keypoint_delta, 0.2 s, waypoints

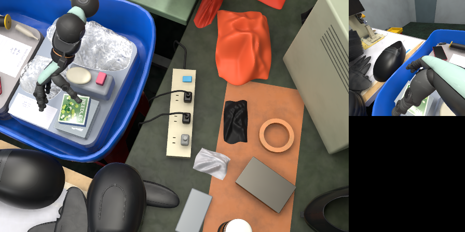R -329 1238 391, 25 70 -66, -96 27 -8, 96, tips 15 -12 123, 26 105 124, 5 106 125, -16 106 122, -40 102 103. Base. Camera 1380, 1 96 27, 100 -1 0

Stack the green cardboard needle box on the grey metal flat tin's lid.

R521521513476519495470488500t500500500i500500500r500500500 B500500500
